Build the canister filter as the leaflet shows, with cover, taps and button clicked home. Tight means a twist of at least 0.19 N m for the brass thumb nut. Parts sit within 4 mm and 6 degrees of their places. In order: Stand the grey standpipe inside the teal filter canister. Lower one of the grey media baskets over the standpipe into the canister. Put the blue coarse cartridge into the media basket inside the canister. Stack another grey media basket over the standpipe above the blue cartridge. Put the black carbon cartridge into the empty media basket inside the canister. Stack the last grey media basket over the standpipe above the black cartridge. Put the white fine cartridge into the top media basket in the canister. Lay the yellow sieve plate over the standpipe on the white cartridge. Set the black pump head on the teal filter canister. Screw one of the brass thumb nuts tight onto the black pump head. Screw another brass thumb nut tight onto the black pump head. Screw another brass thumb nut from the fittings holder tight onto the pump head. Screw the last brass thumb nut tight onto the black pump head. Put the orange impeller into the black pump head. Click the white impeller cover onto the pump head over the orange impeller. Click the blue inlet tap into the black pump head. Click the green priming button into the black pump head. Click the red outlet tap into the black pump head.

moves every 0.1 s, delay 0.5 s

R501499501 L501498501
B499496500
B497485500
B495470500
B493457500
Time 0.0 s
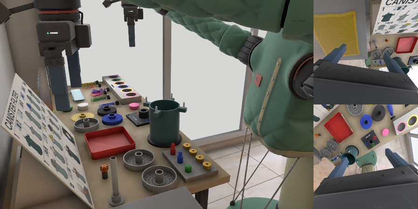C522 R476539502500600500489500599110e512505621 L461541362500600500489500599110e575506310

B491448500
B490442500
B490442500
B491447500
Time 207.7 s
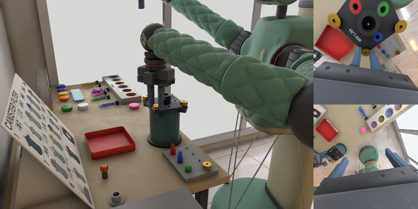C522 R484509545500600500497500600110e519491661 L499582450500600500577500437025e570543347

L501498501500519500500
L501498501500518500500
L501499501500518500500
L501499501500514500500
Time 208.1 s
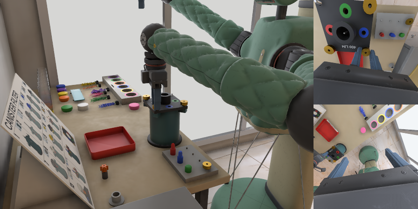C522 R484509545500600500497500600110e520491660 L499582450500600500515500401025e570544347

L501499501500507500500
hold
hold
L501499501500501500510
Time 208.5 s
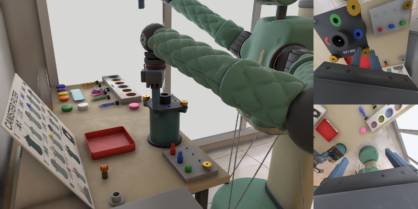C522 R484509545500600500497500600110e520491660 L499582450500600500487500401025e570545347

hold
hold
hold
L501496501
L502487501
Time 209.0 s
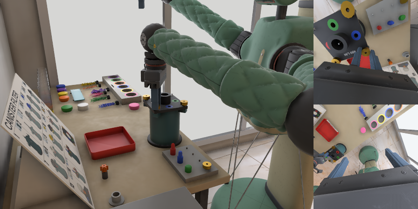C522 R484509545500600500497500600110e519491660 L499582450500600500478500402025e569546347

L504479499500498500507e500492500
L512479491500490500500e512493494
L522487481500480500500e525499489
L531498472500467500500e539505484
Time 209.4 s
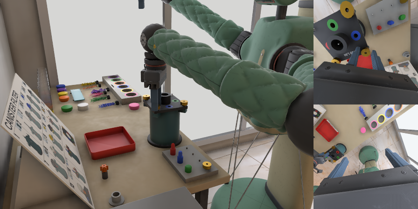C522 R484509545500600500497500600110e519491660 L499583450500600500478500403035e570546347

L535507468500456500500e548507482
L537512468500452500500
L537514468500451500500
L535516469499451500500
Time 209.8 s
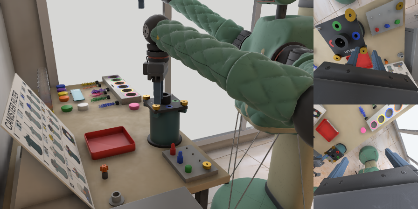C522 R484509545500600500497500600110e519491660 L502576447500600500488500401042e572543346

L535520469499449499500
L532526472500450499500
L528532475500451500500
L522539481500456500500
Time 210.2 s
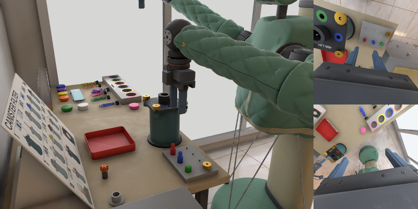C522 R484509545500600500497500600110e519491660 L515579435500600500541500409042e593546339

L515543488500462500500
L508539494500476500500
L503529498500490500500
L501514500
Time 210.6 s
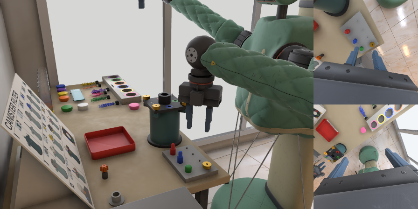C522 R484509545500600500497500600110e519491661 L531590420500600500595500468042e618552334

L501503501
hold
hold
L501504501
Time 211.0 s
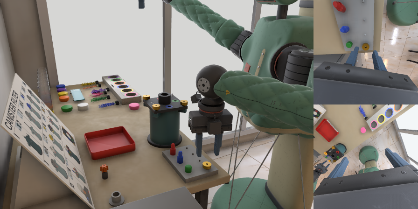C522 R484509545500600500497500600110e519491661 L536607415500600500599500514042e632556334

L501510501
L501512501
L500510501
L500505501
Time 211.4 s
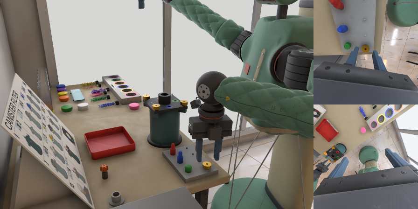C522 R484509545500600500497500600110e519491661 L536609415500600500599500514042e632556334

L501501501
hold
L501498500499500500473
hold
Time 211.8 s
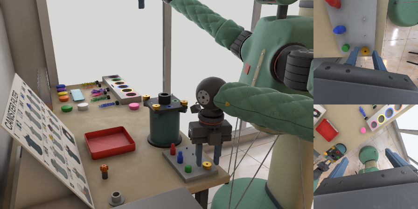C522 R484509545500600500497500600110e519491660 L536614415500600500599500514042e632557334

hold
hold
hold
hold
L501487502500499500500
